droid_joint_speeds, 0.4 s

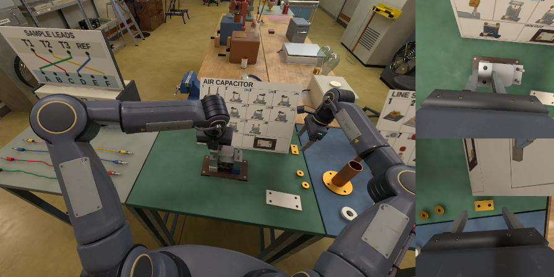R joints 35 65 74 51 109 -96 -75, 618 -321 65, 1 17 -98, 100 -5 0, 80. L joints 11 40 61 100 115 -75 69, 471 44 138, 31 0 -95, -1 -100 0, 29. Torso joints 496. Base. Camera 53 10 630, 68 10 -73, 14 -99 0

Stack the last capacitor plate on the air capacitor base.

[0.07, 0.10, -0.04, 0.14, -0.04, 0.15, 0.06, 0.28, 0.01, 0.07, -0.09, 0.10, -0.11, 0.13, 0.10, 0.83, 0.000, 0.000, 0.000, 0.000]
